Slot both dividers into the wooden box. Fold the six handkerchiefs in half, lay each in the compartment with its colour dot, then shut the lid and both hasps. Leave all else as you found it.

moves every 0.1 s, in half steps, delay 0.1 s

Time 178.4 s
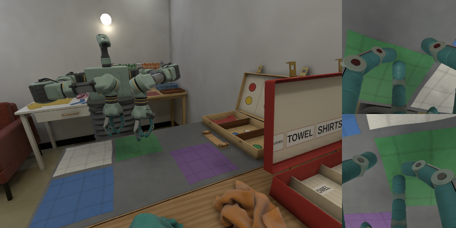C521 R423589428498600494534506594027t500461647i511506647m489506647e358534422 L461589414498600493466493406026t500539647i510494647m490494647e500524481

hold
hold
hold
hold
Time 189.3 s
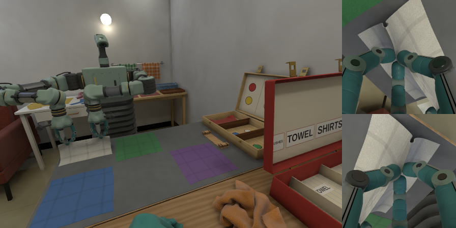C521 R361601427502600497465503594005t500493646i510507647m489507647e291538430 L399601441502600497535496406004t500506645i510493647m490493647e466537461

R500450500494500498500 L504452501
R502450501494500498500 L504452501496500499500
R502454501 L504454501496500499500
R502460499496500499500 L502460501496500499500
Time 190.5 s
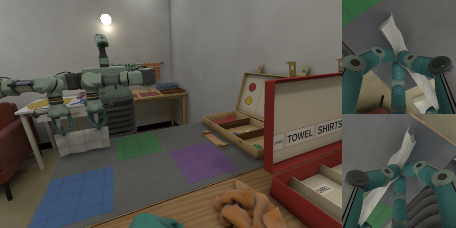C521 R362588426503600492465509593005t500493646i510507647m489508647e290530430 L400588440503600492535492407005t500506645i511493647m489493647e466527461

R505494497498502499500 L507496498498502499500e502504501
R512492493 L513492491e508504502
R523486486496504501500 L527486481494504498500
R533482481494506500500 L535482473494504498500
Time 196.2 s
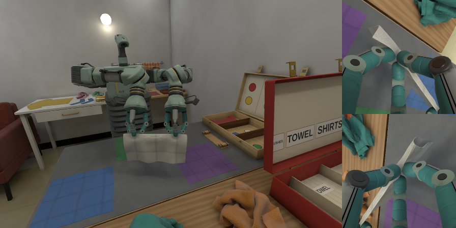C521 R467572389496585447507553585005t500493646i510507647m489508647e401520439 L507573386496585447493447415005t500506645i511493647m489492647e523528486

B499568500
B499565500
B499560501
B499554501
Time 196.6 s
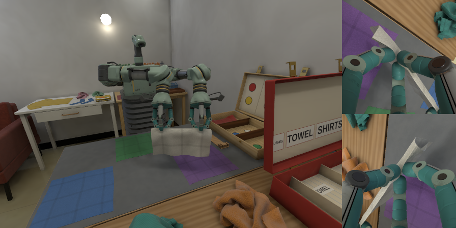C521 R493572399495585447507553585005t500493646i510507647m489508647e426520449 L533573395495585447493447415005t500506645i511493647m489492647e548528496

B499545500
B499536500
B499525500
B499514500
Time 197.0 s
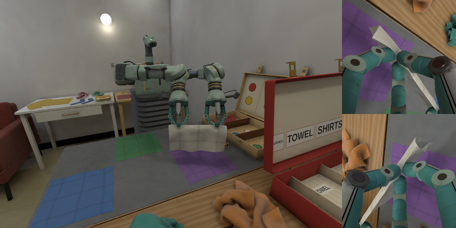C521 R506572404496585447507553585005t500493646i510507647m489508647e438520454 L547572401496585447493447415005t500506645i511493647m489492647e560528501

B500506503
B502505515
B503510531
B504516547
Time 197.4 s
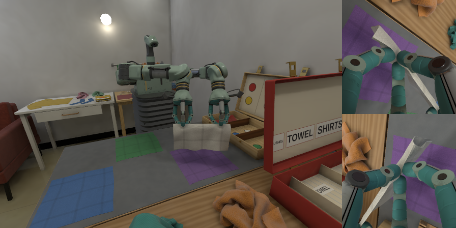C521 R515572406499585447504553585005t500493646i510507647m489508647e448520455 L555572405499585447496447415005t500506645i511493647m489492647e568528506

B505522559
B506525568
B506527573
B506527574
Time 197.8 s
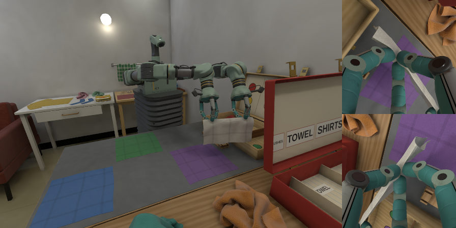C521 R550573420506585448490553584005t500493646i510507647m489508647e471520456 L590573424506585448510447416005t500506645i511493647m489492647e583528523

B506525571
B505522563
B504518552
B503513537
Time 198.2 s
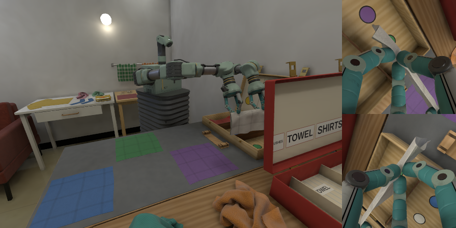C521 R589572444517585450473553580005t500493646i510507647m489508647e508520464 L627573457517585450527447420005t500506645i511493647m489492647e602528555

B502507520
hold
hold
hold
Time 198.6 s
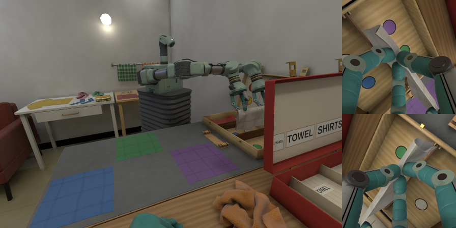C521 R595572448518585450470553579005t500493646i510507647m489508647e514520465 L633572463518585450530447421005t500506645i511493647m489492647e604528560

hold
hold
hold
hold
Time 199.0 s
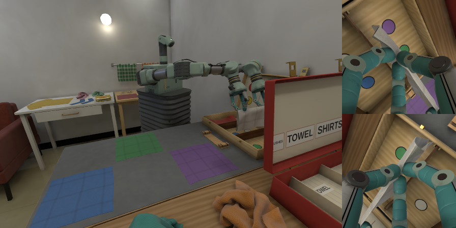C521 R595572448519585451470553579005t500493646i510507647m489508647e514520466 L633572462519585451530447421005t500506645i511493647m489492647e604528560

hold
hold
hold
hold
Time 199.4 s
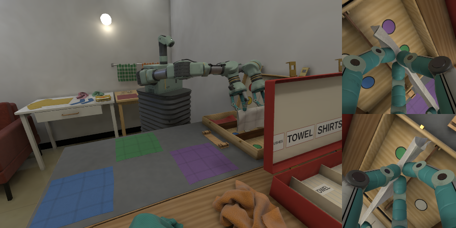C521 R595572448519585451470553579005t500493646i510507647m489508647e514520466 L632572462519585451530447420005t500506645i511493647m489492647e604528560

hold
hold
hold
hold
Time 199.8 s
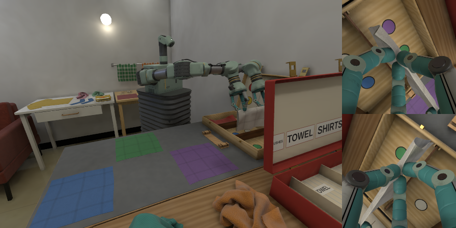C521 R595572448519585451470553579005t500493646i510507647m489508647e514520466 L633572462519585451530447420005t500506645i511493647m489492647e604528560

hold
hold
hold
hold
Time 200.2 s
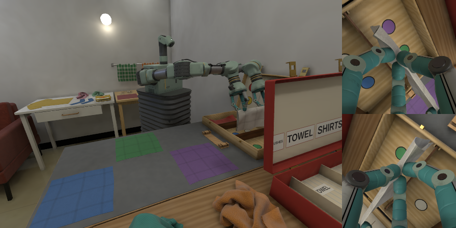C521 R595572448519585451470553579005t500493646i510507647m489508647e514520466 L633572462519585451530447420005t500506645i511493647m489492647e604528560

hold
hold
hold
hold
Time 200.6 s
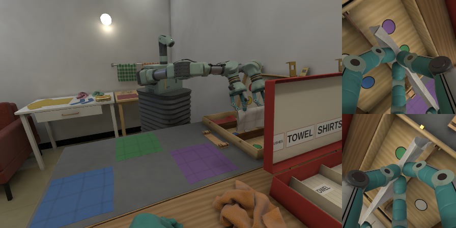C521 R595572448519585451470553579005t500493646i510507647m489508647e514520466 L633572462519585451530447420005t500506645i511493647m489492647e604528560

R501500498 L501498498
R506502494 L506502495
R514506490 L514506490
R519510485498500499500 L521512486498500499500
R524516484 L524516484
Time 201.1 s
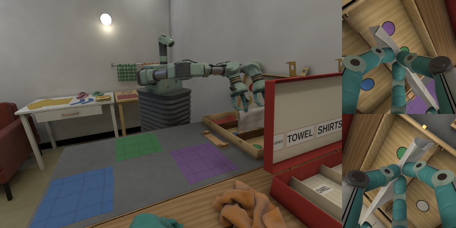C521 R597574446518585451470553580005t500493646i510507647m489508647e516521467 L635574460518585450530447421005t500506645i511493647m489492647e602529557

R524522484497502497500 L523522486497502497500
R517528491 L517526493
R509532497 L511530497
R503536503498500499500 L505536504
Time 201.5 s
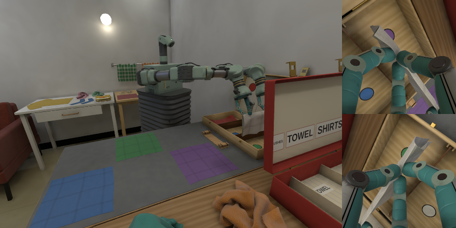C521 R601578444519584449471554579005t500493646i510507647m489508647e519525470 L639578458519584449529446421005t500506645i511493647m489493647e600532554

R498540506 L500540506
R497538510502500501500 L498536512502500501500
R494532513504500501500 L495530515504500501500
R491524522506500502500 L490522524506500502500
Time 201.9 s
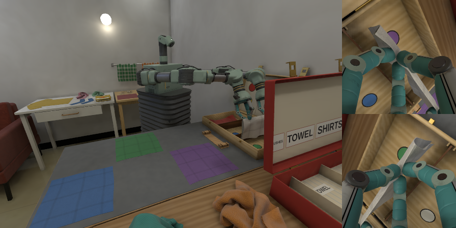C521 R601585445519584450471554579005t500493646i510507647m489508647e519529470 L639585459518584450529446421005t500506645i511493647m489492647e601535554

R486516531508500502500 L486518533508498502500
R482514538510500503500 L481514542510500503500
R479512542511500504500 L480512546509500505500
R479514542511500504500 L481512542511500505500
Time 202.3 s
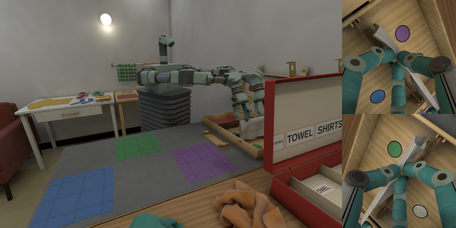C521 R599589451517587454470549582005t500493646i510507647m489508647e519531469 L637589466517587454530451418005t500506645i511493647m489493647e604536560

R480516538511500504500 L482514538511500505500
R483520536511500505500 L483518535511500504500
R484520533509500505500 L485520535511500504500
R485522535509500505500 L485522535511500504500
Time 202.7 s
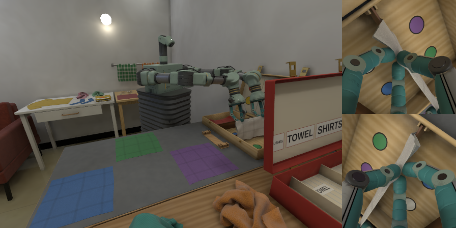C521 R597592458515590460469543585005t500493646i510507647m489508647e518532469 L635592472515590460531457415005t500506645i511493647m489493647e606536564

R484522533511500504500 L485522535511500504500
R484522533511500504500 L485522535511500504500
R484522531511500504500 L486522533511500504500
R484524531511500504500 L486522533511500505500
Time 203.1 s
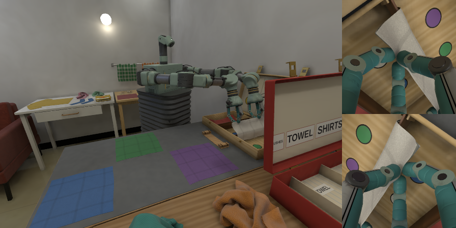C521 R595597464513593466468537587005t500493646i510507647m489508647e518534468 L633597478513593466532464412005t500506645i511493647m489493647e608537567

R484524531511500504500 L484524531511500505500
R484524531511500504500 L486526531511500504500
R486526531511500504500 L486526531511500504500
R487526529511500505500 L486526531511500504500
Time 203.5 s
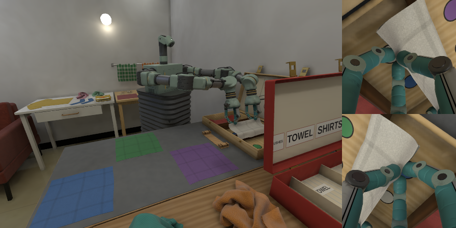C521 R593601469511595472467530590005t500493646i510507647m489508647e518537468 L631602483510595472533470410005t500506645i511493647m489493647e609538569

R487526529513500506500 L487526529511500505500
R485526529513500506500 L485526529513500504500
R485528527513500504500 L487526529513500504500
R485528527511500504500 L485526527513500504500
